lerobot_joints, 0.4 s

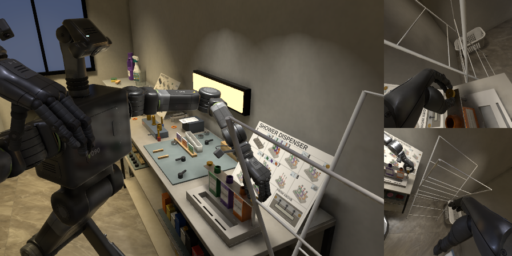R joints 107 67 -39 103 -75 115 -162, 322 -343 548, 0 0 -100, 89 45 0, 96, tips 15 -12 123, 21 106 124, 4 106 125, -13 107 122, -28 104 102. L joints 81 54 -90 106 57 -55 43, 517 201 156, 0 1 -100, -95 32 0, 18, tips 16 -31 124, 23 -65 125, 6 -63 125, -10 -40 59, -21 -40 53. Torso joints 307. Base. Camera 713 -606 736, -43 82 -37, 89 46 -2
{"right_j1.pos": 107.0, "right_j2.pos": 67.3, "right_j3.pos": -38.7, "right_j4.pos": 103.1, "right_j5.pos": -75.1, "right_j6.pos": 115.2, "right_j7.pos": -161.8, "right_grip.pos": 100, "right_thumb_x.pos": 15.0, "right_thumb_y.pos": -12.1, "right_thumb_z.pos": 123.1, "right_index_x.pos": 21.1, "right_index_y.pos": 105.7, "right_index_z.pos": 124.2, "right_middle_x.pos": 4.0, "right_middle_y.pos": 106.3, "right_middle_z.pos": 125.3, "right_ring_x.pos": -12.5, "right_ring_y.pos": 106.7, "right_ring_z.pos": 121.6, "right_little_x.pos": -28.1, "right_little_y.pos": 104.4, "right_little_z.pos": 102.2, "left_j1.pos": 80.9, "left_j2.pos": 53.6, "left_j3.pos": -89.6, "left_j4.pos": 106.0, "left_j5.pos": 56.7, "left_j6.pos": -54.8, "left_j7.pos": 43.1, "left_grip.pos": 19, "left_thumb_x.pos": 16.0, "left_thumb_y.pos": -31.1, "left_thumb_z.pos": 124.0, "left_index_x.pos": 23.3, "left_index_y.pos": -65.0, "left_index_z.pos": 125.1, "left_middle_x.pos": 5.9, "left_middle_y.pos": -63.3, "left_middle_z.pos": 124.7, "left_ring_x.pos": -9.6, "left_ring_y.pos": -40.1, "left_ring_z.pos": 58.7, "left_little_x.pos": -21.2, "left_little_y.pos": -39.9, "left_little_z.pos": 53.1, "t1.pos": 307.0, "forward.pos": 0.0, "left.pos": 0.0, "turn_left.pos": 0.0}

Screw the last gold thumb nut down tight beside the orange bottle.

{"right_j1.pos": 107.1, "right_j2.pos": 67.2, "right_j3.pos": -38.7, "right_j4.pos": 103.0, "right_j5.pos": -75.1, "right_j6.pos": 115.3, "right_j7.pos": -161.8, "right_grip.pos": 100, "right_thumb_x.pos": 14.9, "right_thumb_y.pos": -12.0, "right_thumb_z.pos": 123.1, "right_index_x.pos": 21.1, "right_index_y.pos": 105.6, "right_index_z.pos": 124.2, "right_middle_x.pos": 3.9, "right_middle_y.pos": 106.3, "right_middle_z.pos": 125.3, "right_ring_x.pos": -12.6, "right_ring_y.pos": 106.7, "right_ring_z.pos": 121.6, "right_little_x.pos": -28.2, "right_little_y.pos": 104.3, "right_little_z.pos": 102.2, "left_j1.pos": 85.3, "left_j2.pos": 53.7, "left_j3.pos": -94.4, "left_j4.pos": 94.4, "left_j5.pos": 94.8, "left_j6.pos": -44.6, "left_j7.pos": -15.7, "left_grip.pos": 4, "left_thumb_x.pos": 14.7, "left_thumb_y.pos": -42.3, "left_thumb_z.pos": 120.9, "left_index_x.pos": 23.3, "left_index_y.pos": -59.2, "left_index_z.pos": 123.1, "left_middle_x.pos": 6.5, "left_middle_y.pos": -58.6, "left_middle_z.pos": 122.8, "left_ring_x.pos": -10.6, "left_ring_y.pos": -41.8, "left_ring_z.pos": 56.1, "left_little_x.pos": -21.1, "left_little_y.pos": -40.7, "left_little_z.pos": 51.9, "t1.pos": 306.4, "forward.pos": 0.0, "left.pos": -0.1, "turn_left.pos": 0.0}
